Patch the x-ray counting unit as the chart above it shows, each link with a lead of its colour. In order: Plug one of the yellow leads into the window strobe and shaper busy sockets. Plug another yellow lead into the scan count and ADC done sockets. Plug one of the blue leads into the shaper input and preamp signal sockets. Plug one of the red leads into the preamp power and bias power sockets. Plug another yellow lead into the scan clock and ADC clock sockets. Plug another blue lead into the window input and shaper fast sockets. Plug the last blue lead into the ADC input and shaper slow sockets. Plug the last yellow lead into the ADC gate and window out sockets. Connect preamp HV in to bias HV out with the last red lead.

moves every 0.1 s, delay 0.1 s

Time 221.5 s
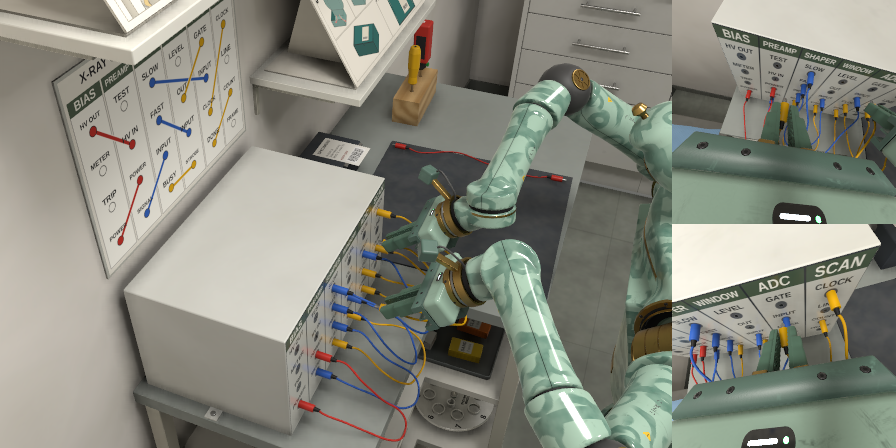C541 R523721494429564529538500593012e601668536 L521710443429564528537500593012e575689359

hold
R499499501
R497499503
R493498505
R490498506501500501500
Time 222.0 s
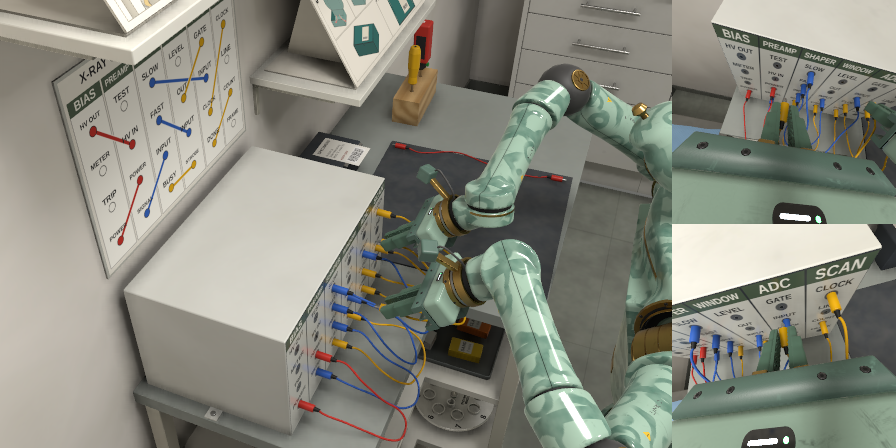C541 R522721495429564529538500593012e601668536 L521710443429564528537500593012e575689359

R489498506
R490498505
R491498504
R492500504
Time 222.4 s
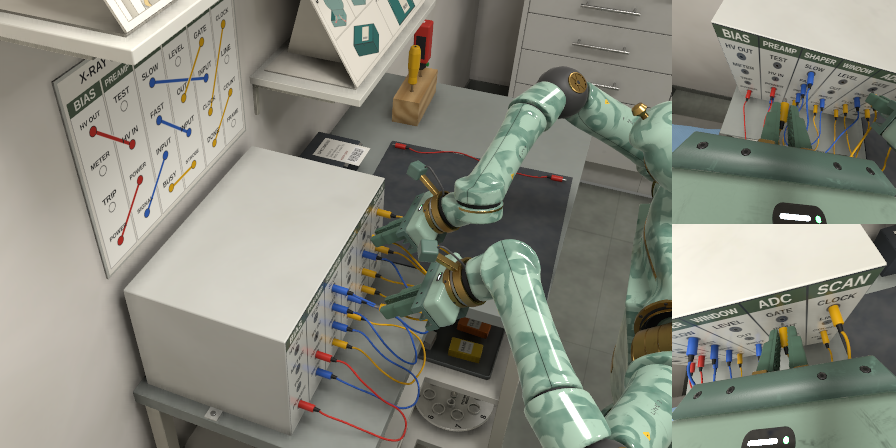C541 R517720497429564529538500593012e600670536 L521710443429564528537500593012e575689359

R492500503
R491500504
R491500504
R491500504
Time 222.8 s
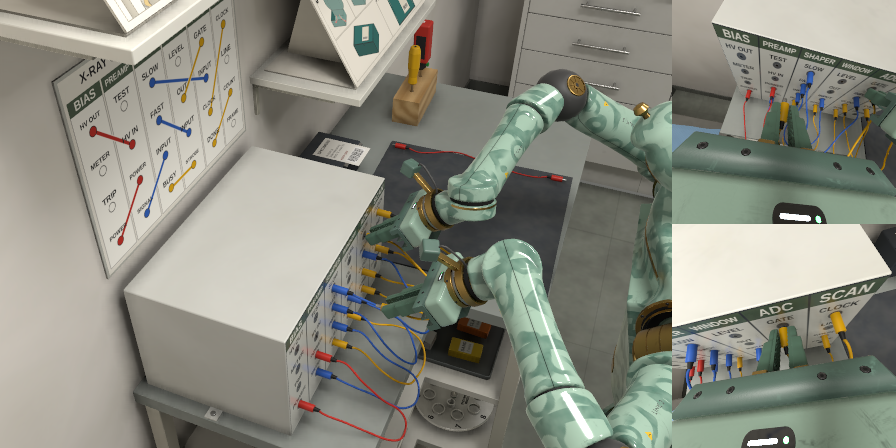C541 R516720498429564529538500593012e599671536 L521709443428564528537500593012e575689359

hold
hold
hold
R499500501
